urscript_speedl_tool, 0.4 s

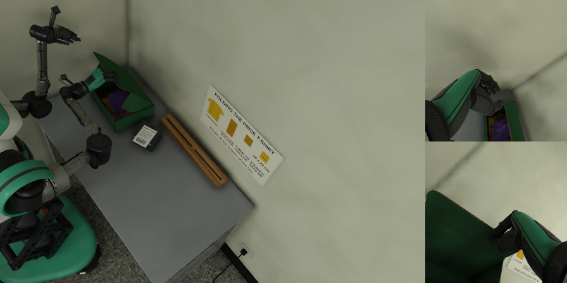R -228 1215 1103, 68 50 54, 38 -87 31, 0, tips 15 39 124, 20 51 126, 5 52 124, -13 52 122, -29 55 109. L -395 1101 1196, 69 62 37, 64 -27 -72, 20, tips 15 -29 124, 21 -64 125, 4 -65 125, -12 -65 121, -28 -68 110. Base. Camera 1534, 16 82 54, 98 -19 0

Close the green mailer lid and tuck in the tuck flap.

speedl(in_tool([0.001, -0.043, -0.008, -0.26, 0.00, 0.01]), a=5) # right
rq_move(255) # right
set_thumb([0.000, 0.000, 0.000]) # right
set_index([0.000, 0.000, 0.000]) # right
set_middle([0.000, 0.000, 0.000]) # right
set_ring([0.000, 0.000, 0.000]) # right
set_little([0.000, 0.000, 0.000]) # right
speedl(in_tool([0.000, 0.000, 0.000, 0.00, 0.00, 0.00]), a=5) # left
rq_move(201) # left
set_thumb([0.000, 0.000, 0.000]) # left
set_index([0.000, 0.000, 0.000]) # left
set_middle([0.000, 0.000, 0.000]) # left
set_ring([0.000, 0.000, 0.000]) # left
set_little([0.000, 0.000, 0.000]) # left
set_base([0.000, 0.000, 0.000])
